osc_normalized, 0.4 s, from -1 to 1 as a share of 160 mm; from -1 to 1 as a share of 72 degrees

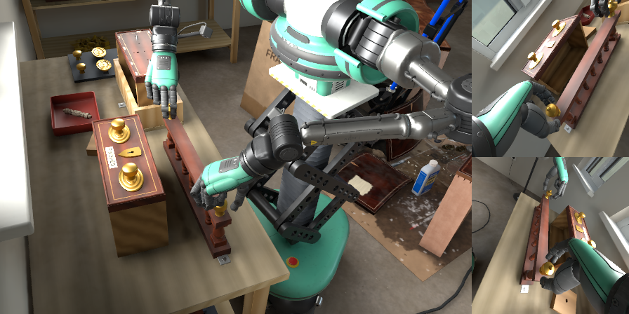R 444 -60 144, 1 0 -100, 52 85 0, 39, tips 15 20 125, 24 73 126, 6 74 126, -10 40 66, -21 39 59. L 507 284 141, 0 0 -100, -76 66 0, 37, tips 15 -21 124, 24 -73 125, 7 -73 125, -10 -41 65, -22 -40 58. Camera 838 775 773, -45 -61 -65, -83 55 6

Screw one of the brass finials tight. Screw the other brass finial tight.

[0.000, -0.005, -0.001, -0.008, -0.001, 0.442, 0.20, 0.000, 0.000, 0.000, 0.000, 0.000, 0.000, 0.000, 0.000, 0.000, 0.000, 0.000, 0.000, 0.000, 0.000, 0.000, -0.001, -0.005, 0.001, 0.000, -0.002, 0.442, 0.22, 0.000, 0.000, 0.000, 0.000, 0.000, 0.000, 0.000, 0.000, 0.000, 0.000, 0.006, 0.005, 0.006, 0.007, 0.005]
